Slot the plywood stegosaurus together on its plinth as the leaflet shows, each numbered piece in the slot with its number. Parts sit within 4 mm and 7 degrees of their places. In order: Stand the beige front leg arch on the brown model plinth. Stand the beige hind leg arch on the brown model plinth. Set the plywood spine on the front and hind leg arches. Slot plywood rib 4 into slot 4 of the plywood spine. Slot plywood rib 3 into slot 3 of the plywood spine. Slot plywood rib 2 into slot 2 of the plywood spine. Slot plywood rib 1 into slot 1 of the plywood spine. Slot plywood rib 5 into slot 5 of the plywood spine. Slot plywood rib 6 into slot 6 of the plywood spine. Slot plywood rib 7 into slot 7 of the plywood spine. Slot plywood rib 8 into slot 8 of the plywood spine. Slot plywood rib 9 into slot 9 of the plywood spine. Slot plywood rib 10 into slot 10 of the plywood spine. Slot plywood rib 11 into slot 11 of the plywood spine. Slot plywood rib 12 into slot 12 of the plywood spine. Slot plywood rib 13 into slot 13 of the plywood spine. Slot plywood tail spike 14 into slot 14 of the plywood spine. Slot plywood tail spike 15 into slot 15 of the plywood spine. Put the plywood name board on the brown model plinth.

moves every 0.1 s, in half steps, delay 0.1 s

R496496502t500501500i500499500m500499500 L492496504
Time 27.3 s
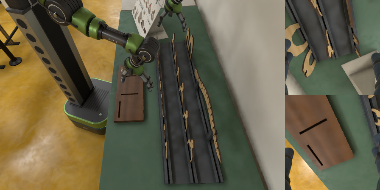C554 R481667390500600500593500464126t500425646i512574647m488574647e421580413 L530648475500600500407500536126t500575645i512426647m488426647e475556503

R506494502498500493500t500509500i500491500m500491500
R522490501493500482500t500512500i500488500m500488500
R536480502489500472500t500511500i500489500m500489500
R543470503485500461500t500510499i500490499m500490499
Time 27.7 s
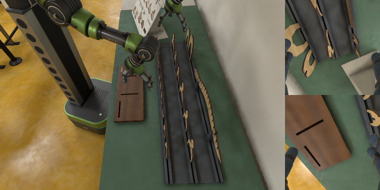C554 R484666390507600497593492464109t500436646i512562647m488562647e418583415 L530648475500600500407500536126t500575645i512426647m488426647e475555503

R546460502482500454500t500511500i500489500m500489500
R545454504480500450500t500511500i500489500m500489500
R541454506481500453500t500512500i500488500m500488500
R535456507481500455500t500511500i500489500m500489500
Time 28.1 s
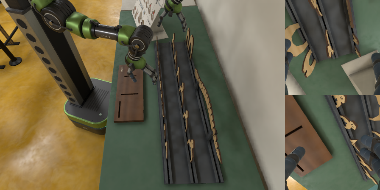C554 R492660390530595489588468466088t500447646i512552647m488552647e410590418 L530648475500600500407500536126t500575645i512426647m488426647e475555503

R526466505485500466500t500511500i500489500m500489500
Rt500501500i500499500m500499500
R506490502497500490500t500507499i500494499m500494499
Rt500504500i500496500m500496500
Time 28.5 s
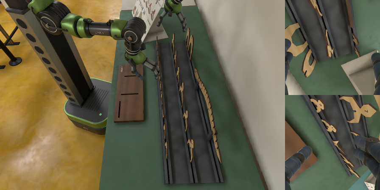C554 R496655390546587482581451469070t500456646i512543647m488543647e403596422 L530648475500600500407500536126t500575645i512426647m488426647e475555503

hold
Rt500505500i500496500m500496500
Rt500514498i500489499m500489499
Rt500506499i500496499m500496499
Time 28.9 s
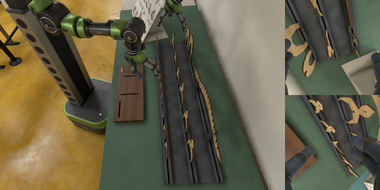C554 R497655391547586482581450469055t500464645i512536646m488536646e402596422 L530648475500600500407500536126t500575645i512426647m488426647e475555503

R496498502t500498500i500501500m500501500
R494496501
hold
R496498502
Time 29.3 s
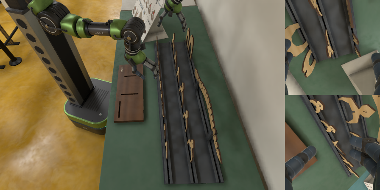C554 R496655391547587482581450469055t500464645i512536646m488536646e402596423 L530648475500600500407500536126t500575645i512426647m488426647e475555503

hold
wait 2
B500499501
B503495504
B508486509
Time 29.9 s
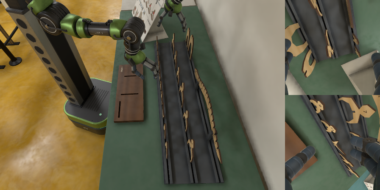C554 R496655391547587482581450469057t500463645i512537646m488537646e402596422 L530648475500600500407500536126t500575645i512426647m488426647e475555503

B513476516
B518468522
R498502489 B523460527
B527453531
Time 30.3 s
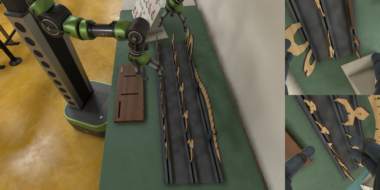C554 R502654387548586484582450473057t500463645i512537646m488537646e407596414 L532648473500600499405500531126t500575645i512426647m488426647e476555498

B530449535
B532446537
B533443539
B533443540
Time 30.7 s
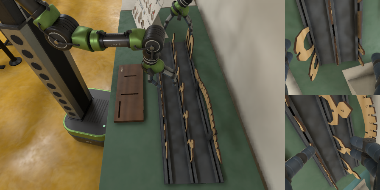C554 R518655376549587489584450481057t500463645i512537646m488537646e420596394 L538648465500600500402500522126t500575645i512426647m488426647e480555485

B533444539
B532446537
B529450534
B526455531
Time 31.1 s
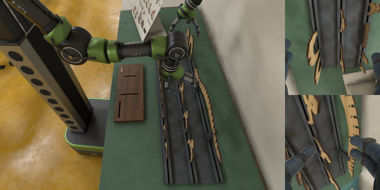C554 R536655368550587495586450491057t500463645i512537646m488537646e436596374 L546648458500600500400500510126t500575645i512426647m488426647e485555471

B522462526
L490494507 B517470521
B512479515
B507487509
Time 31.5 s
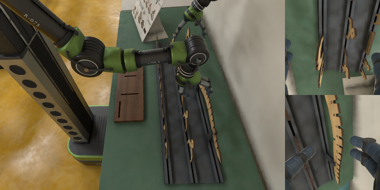C554 R550655362550587500587450499057t500463645i512537646m488537646e451596360 L552648453499600500400499501126t500575645i512426647m488426647e491555461

hold
hold
hold
hold
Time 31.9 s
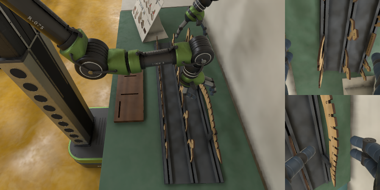C554 R551655362550587500587450500057t500463645i512537646m488537646e451596359 L553648453500600500400500500126t500575645i512426647m488426647e491555460

hold
hold
hold
hold
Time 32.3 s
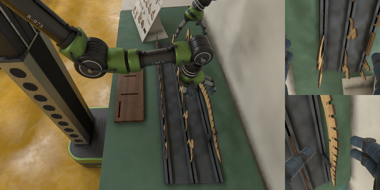C554 R551655363550587500587450500057t500463645i512537646m488537646e452596359 L552648454500600500400500500126t500575645i512426647m488426647e491555460

hold
hold
hold
hold
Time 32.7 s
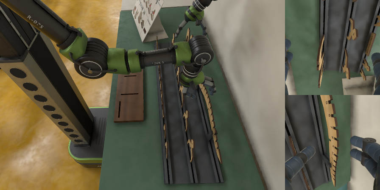C554 R551654363550587500587450500057t500463645i512537646m488537646e452596359 L552648454500600500400500500126t500575645i512426647m488426647e491555460

hold
R488500483500500497500 L498504526500500493500t500493500i500507500m500507500
R477504465501500496500 L504514554501500486500t500488500i500512500m500512500
R462506444500500493500 L506524585500500477500t500488500i500512500m500512500
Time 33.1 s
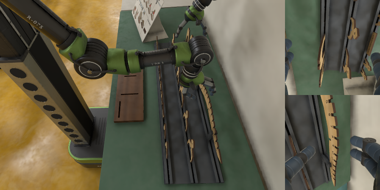C554 R551655361551586500586449500057t500463645i512537646m488537646e451596359 L553648455501600500400501500125t500572646i512430647m488430647e491557461

R452508431500498490500 L508526604500498470500t500489500i500511500m500511500
R446510416498498489500 L506528620501498463500t500489500i500511500m500511500
R444512409498500489500 L503526628500498457500t500489500i500511500m500511500
R442514405498500489500 L499526630500500454500t500489500i500511500m500511500
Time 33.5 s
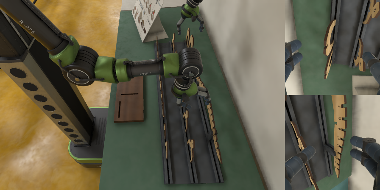C554 R544656349555583501583445500057t500462645i512537646m488537646e442601355 L555653473518598500402518499096t500557646i512444647m488444647e479574468

R440514404500500487500 L495526625501500453500t500489500i500511500m500511500
R442512405500500487500 L494528614503500457500t500489500i500511500m500511500
R445512410498500489500 L493530595502498461500t500489500i500511500m500511500
R451510422500500490500 L494534564502498474500t500496500i500504500m500504500
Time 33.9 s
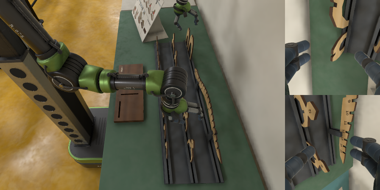C554 R535658334561579501579439500057t500462645i512537646m488537646e431604352 L556658493542591500409542499071t500544646i512457647m488457647e465587477

R460510434499500492500 L496538535t500499500i500502500m500502500
R471506455 L497530513t500495499i500504499m500504499
Lt500485497i500511498m500511498
L498506499t500498500i500502500m500502500
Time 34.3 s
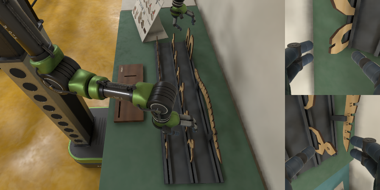C554 R529660323564577501577436501057t500462645i512537646m488537646e425606351 L555663499550587501413550499060t500539645i512462646m488462646e460591479

Lt500501500
Lt500506501i500496501m500496501
hold
hold
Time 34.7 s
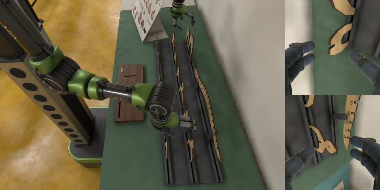C554 R528660323564577501577436501057t500462645i512537646m488537646e424606351 L555664499550587501413550499057t500537645i512463647m488463647e460591479

hold
L496496499
hold
hold
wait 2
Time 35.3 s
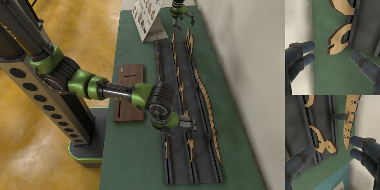C554 R528660323564577500577436501057t500462645i512537646m488537646e424606351 L555664499550587501413550499057t500538645i512463647m488463647e459591479

Lt500485500i500504500m500504500
Lt500486501
Lt500486501
Lt500486499
Lt500485498
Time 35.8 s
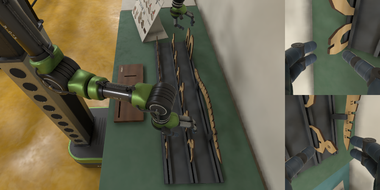C554 R528660323564577500577436501057t500462645i512537646m488537646e424606351 L555664499550587501413550499038t500522646i512467647m488467647e459591479

Lt500484497
Lt500485497
hold
hold
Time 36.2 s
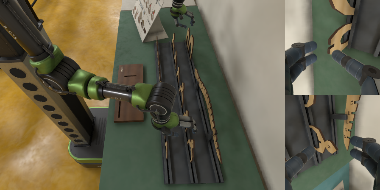C554 R528660323564577500577436501057t500462645i512537646m488537646e424606351 L555664499550587501413550499022t500505643i512467647m488467647e459591479

hold
hold
L503502500498502499500
L506508499
L506534499
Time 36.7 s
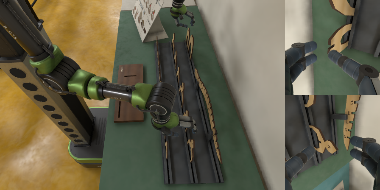C554 R528660323564577500577436501057t500462645i512537646m488537646e424606351 L556664499550587500413550499018t500502642i512467647m488467647e460591479

L503560500
L500570500
L497564500
L497540500
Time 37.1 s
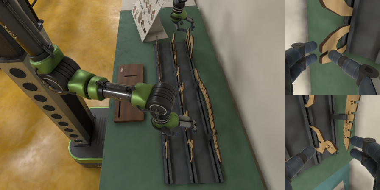C554 R528660323564577500577436501057t500462645i512537646m488537646e424606351 L556673499550587500413550499018t500502642i512467647m488467647e463588480

L496520499
hold
hold
hold
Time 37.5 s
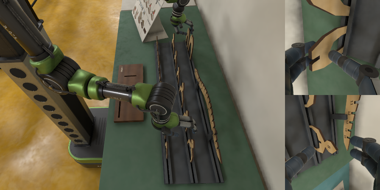C554 R528660323564577500577436501057t500462645i512537646m488537646e424606351 L556677499550586500414550499018t500502642i512467647m488467647e466586481

Lt500493496i500509500m500509500
Lt500488491i500507502m500507502
Lt500489492i500507502m500507502
Li500508502m500508502
Li500510500m500510500
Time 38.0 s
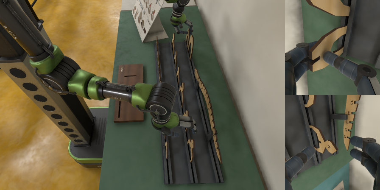C554 R528660323564577500577436501057t500462645i512537646m488537646e424606351 L556677499550586500414550499002t500492636i512473648m488473648e466586481

Lt500498499i500511499m500511499
Lt500496498i500512498m500512498
Lt500494497i500512498m500512498
Lt500492496i500511498
Lt500491495
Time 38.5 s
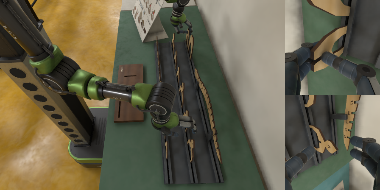C554 R528660323564577500577436501057t500462645i512537646m488537646e424606351 L556677499550586500414550499000t500491635i512477650m488477650e466586481

Lt500489493
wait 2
L498486499
L500470500
L500448500
L496432499501498498500
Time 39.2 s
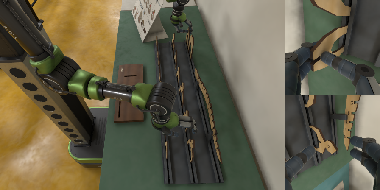C554 R528660323564577500577436501057t500462645i512537646m488537646e424606351 L556675499550587500413550499000t500491636i512477650m488477650e465587481

L476414489504490495500
L454402478506480492500
L428392460508468486500
L408388445511458483500
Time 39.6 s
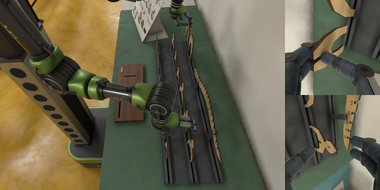C554 R528660323564577500577436501057t500462645i512537646m488537646e424606351 L553661497552585505415552495000t500490635i512477650m488477650e456593478

L394392431509450482500
L385402423509446482500
L380424413507440485500
L376448405503438487500
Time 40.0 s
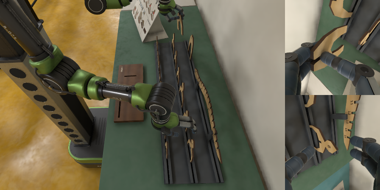C554 R528660323564577500577436501057t500462645i512537646m488537646e424606351 L536643486556579525425561476000t500490635i512477650m488477650e436603470

L372478400500434490500
L370502396496434495500
L372522394493434500500
L375536394489434502500
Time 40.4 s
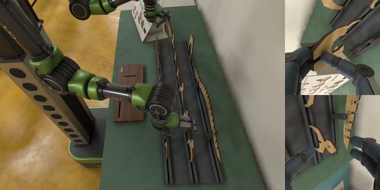C554 R528660323564577500577436501057t500462645i512537646m488537646e424606351 L513640467545576546444565448000t500490635i512477650m488477650e415607466

L379550395486432505500
L380558396487432507500
L382564397486434509500
L384568399486438509500
